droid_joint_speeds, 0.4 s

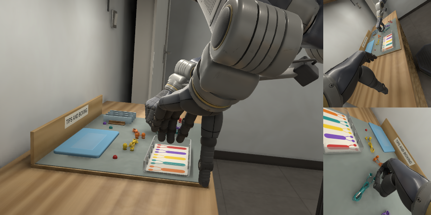R joints 62 76 -108 107 63 -39 14, 462 -148 24, 3 3 -100, 76 65 4, 0, tips 17 40 105, 20 50 106, 6 44 67, -10 41 60, -21 40 55. L joints 15 107 113 90 -95 -115 -164, 349 393 146, 8 -18 -98, -40 89 -20, 96, tips 15 12 123, 21 -106 124, 4 -106 125, -13 -107 122, -28 -104 102. Torso joints 509. Base. Camera 352 852 313, 10 -97 -21, -99 -11 8

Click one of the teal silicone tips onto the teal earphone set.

[0.00, 0.03, 0.03, 0.03, 0.03, -0.03, 0.01, 1.00, -0.005, -0.029, 0.017, -0.007, 0.031, 0.017, 0.000, 0.000, 0.002, 0.000, -0.003, 0.004, 0.001, 0.000, 0.002, 0.00, 0.00, 0.00, 0.00, 0.00, 0.00, 0.00, 0.00, 0.000, 0.000, 0.000, 0.000, 0.000, 0.000, 0.000, 0.000, 0.000, 0.000, 0.000, 0.000, 0.000, 0.000, 0.000, 0.000, 0.000, 0.000, 0.000]
